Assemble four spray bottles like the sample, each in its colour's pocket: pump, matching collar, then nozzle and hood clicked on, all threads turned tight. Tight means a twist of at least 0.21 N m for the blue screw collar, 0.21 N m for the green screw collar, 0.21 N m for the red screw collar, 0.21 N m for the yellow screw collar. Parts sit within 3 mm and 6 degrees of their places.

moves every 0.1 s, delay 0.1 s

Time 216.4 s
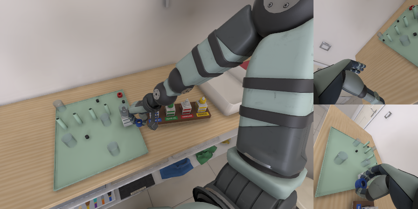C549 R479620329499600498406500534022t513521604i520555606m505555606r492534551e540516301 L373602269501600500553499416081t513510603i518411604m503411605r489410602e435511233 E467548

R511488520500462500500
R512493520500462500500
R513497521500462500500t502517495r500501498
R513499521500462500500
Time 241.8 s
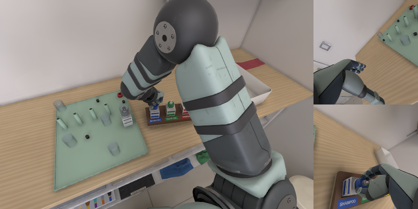C549 R493629356500600498561502579021t513522604i520556605m505556605r491535547e507525302 L373602269501600500554499416081t513510603i518411604m503411605r489410602e436511233 E467548

R501501498500553500500
R501500498500553500500
R501500499500553500500
R501501499500552500500
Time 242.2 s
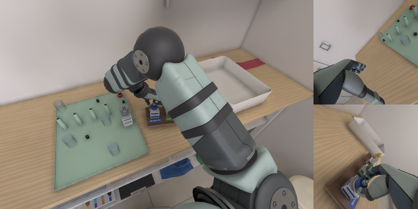C549 R493629355500600499599500512021t513522604i520556605m505556605r491535547e498537307 L373602269501600500554499416081t513510603i518411604m503411605r489410602e436511233 E467548

R501501499499547500500
R501500499499541500500
R501500499500526500500
R501500498500510500500
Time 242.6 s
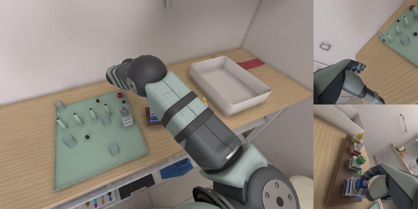C549 R494629356501600499586499449021t509522604i520555605m506557605r491535547e491553311 L373602269501600500554499416081t513510603i518411604m503411605r489410602e436511232 E467548

Rt510520494r500501499
hold
Rt510517496i499492498m499491497
Rt504507499i499497499m500496499
